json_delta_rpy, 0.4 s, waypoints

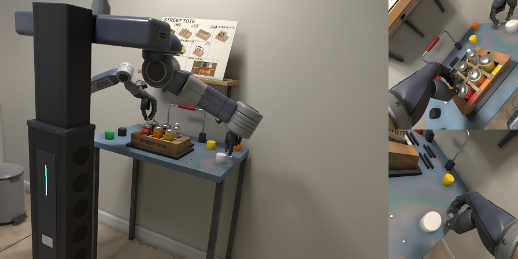R 515 -340 46, 5 3 -100, 86 51 6, 25, tips 15 27 124, 24 67 125, 6 67 125, -10 40 66, -21 39 60. L 407 43 151, 5 -2 -100, -94 34 -5, 7, tips 15 -36 124, 24 -57 125, 7 -57 126, -10 -43 56, -22 -41 51. Base. Camera -727 -706 460, 88 39 -25, 43 -90 11

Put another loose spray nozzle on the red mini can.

{"right": {"position": {"x": -0.4, "y": 0.1, "z": 0.2}, "thumb": {"thumb_x": -0.2, "thumb_y": 0.0, "thumb_z": 0.0}, "index": {"index_x": 0.0, "index_y": -0.1, "index_z": 0.0}, "middle": {"middle_x": -0.5, "middle_y": 0.3, "middle_z": 0.0}, "ring": {"ring_x": -0.1, "ring_y": 0.2, "ring_z": -0.6}, "little": {"little_x": 0.2, "little_y": -0.1, "little_z": 0.0}}, "left": {"position": {"x": -1.3, "y": 1.4, "z": -17.6}, "rotation": {"roll": 0.0, "pitch": -0.2, "yaw": -11.8}, "grip": 0.00, "thumb": {"thumb_x": 0.9, "thumb_y": -20.2, "thumb_z": -7.2}, "index": {"index_x": -1.4, "index_y": 7.3, "index_z": -2.6}, "middle": {"middle_x": -0.8, "middle_y": 11.1, "middle_z": -5.2}, "ring": {"ring_x": -0.1, "ring_y": -0.3, "ring_z": -0.3}, "little": {"little_x": 0.4, "little_y": 0.2, "little_z": 0.5}}, "base": {"forward": 0.1, "left": 0.0, "turn_left": 0.0}}
